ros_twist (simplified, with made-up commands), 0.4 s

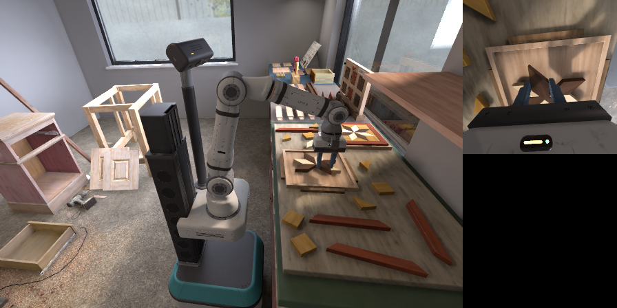R 487 45 89, 1 -1 -100, -100 -1 -1, 37. Base. Camera 247 -730 630, -15 83 -54, 99 14 -5

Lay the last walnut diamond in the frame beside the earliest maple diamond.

twist: {linear: {x: 0.000, y: 0.002, z: -0.048}, angular: {x: 0.01, y: 0.00, z: 0.00}}
gripper: {position: 0.000}
cmd_vel: {linear: {x: 0.000, y: 0.000}, angular: {z: 0.000}}
